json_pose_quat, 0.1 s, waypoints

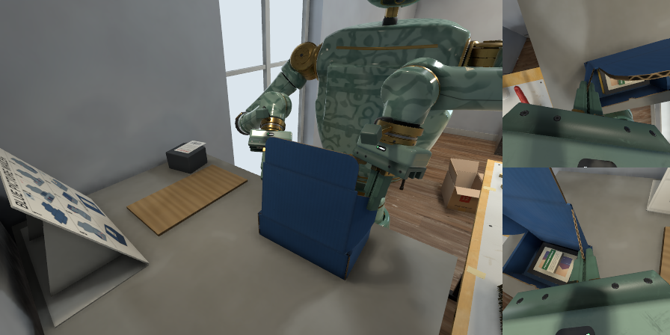R 475 -131 152, 68 31 -66, 45 -89 4, 2. L 488 122 183, 24 -8 -97, -49 -87 -5, 2. Base. Camera 915 194 474, -67 -57 -48, -62 78 -5
{"right": {"position": [0.475, -0.131, 0.152], "rotation": [0.077, -0.884, -0.218, -0.406], "gripper": 0.002}, "left": {"position": [0.488, 0.122, 0.183], "rotation": [0.007, 0.959, -0.253, 0.127], "gripper": 0.002}, "base": [0.000, 0.000, 0.000]}

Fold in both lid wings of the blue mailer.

{"right": {"position": [0.473, -0.117, 0.148], "rotation": [0.033, -0.894, -0.095, -0.437], "gripper": 0.000}, "left": {"position": [0.484, 0.111, 0.179], "rotation": [-0.001, 0.981, -0.117, 0.157], "gripper": 0.000}}
